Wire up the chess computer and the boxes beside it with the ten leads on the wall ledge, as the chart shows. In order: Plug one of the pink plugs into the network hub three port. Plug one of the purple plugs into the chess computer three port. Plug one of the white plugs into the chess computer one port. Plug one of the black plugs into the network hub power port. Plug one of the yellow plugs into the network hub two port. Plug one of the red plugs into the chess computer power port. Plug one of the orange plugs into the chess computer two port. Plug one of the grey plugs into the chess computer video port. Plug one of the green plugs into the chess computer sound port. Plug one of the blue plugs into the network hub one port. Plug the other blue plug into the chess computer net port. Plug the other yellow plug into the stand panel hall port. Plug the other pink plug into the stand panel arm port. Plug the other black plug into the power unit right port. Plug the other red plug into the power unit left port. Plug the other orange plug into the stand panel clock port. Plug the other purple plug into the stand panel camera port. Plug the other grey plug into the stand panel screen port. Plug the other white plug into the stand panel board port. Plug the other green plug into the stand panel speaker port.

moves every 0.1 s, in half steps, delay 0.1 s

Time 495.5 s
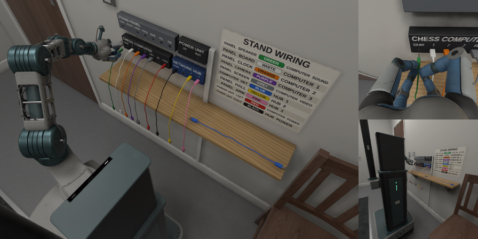C553 R423693509545559567535557426009t500486658i521500625m500514660r486500660e387622403

hold
hold
hold
hold
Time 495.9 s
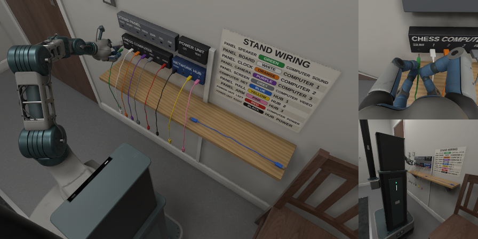C553 R423693509545559567535557426009t500486658i521500625m500514660r486500660e387622403

hold
hold
hold
hold
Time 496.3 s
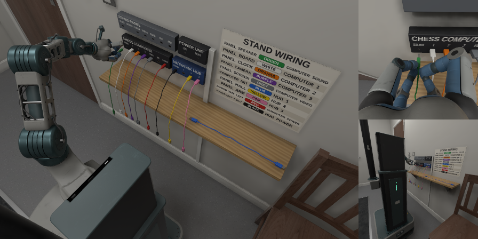C553 R423693509545559567535557426009t500486658i521500625m500514660r486500660e387622403

hold
hold
hold
hold
